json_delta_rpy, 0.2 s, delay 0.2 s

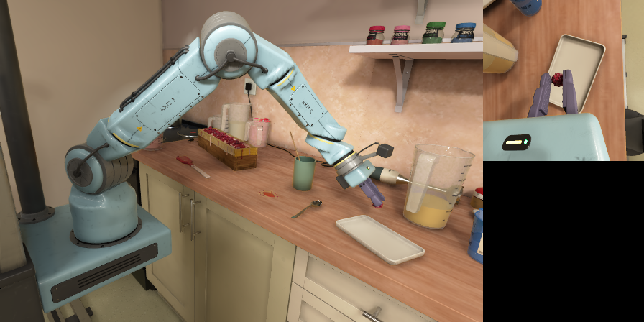R 494 -491 1004, 10 -74 -67, -99 -14 1, 19. Base. Camera -147 -660 1269, 69 66 -31, 70 -71 5

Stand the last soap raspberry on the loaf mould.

{"arm": {"position": {"x": 8.6, "y": 45.5, "z": 9.9}, "rotation": {"roll": 0.1, "pitch": 0.0, "yaw": 5.8}, "grip": 0.21}}
